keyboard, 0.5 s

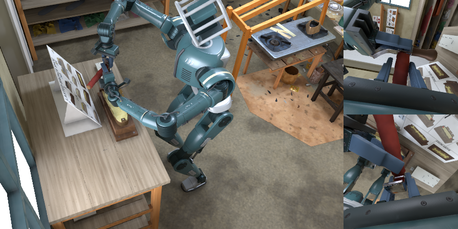R -244 1213 1327, -1 100 -1, -92 -1 39, 25. L -264 1211 1287, -39 -4 92, -5 100 2, 39. Base. Camera 1476, 5 77 64, 100 -7 0

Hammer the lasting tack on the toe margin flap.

R> x25 L> d5 w6 e1 l2
